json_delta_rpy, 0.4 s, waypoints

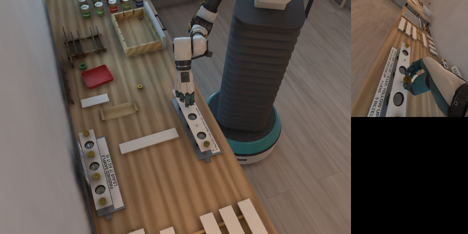R 521 -308 122, 4 2 -100, 97 25 5, 16, tips 16 30 124, 25 62 125, 6 62 125, -10 42 56, -22 42 51. Base. Camera 1378 -221 1158, -59 -10 -80, -16 99 0

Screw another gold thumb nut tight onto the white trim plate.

{"arm": {"position": {"x": -1.5, "y": -1.9, "z": -7.8}, "rotation": {"roll": -0.4, "pitch": 0.0, "yaw": 0.0}, "grip": 0.02, "thumb": {"thumb_x": 2.6, "thumb_y": 29.4, "thumb_z": -11.7}, "index": {"index_x": -2.5, "index_y": -12.6, "index_z": -4.4}, "middle": {"middle_x": -0.5, "middle_y": -14.4, "middle_z": -6.7}, "ring": {"ring_x": -0.5, "ring_y": -0.5, "ring_z": 0.6}, "little": {"little_x": 0.4, "little_y": 0.0, "little_z": -0.1}}}
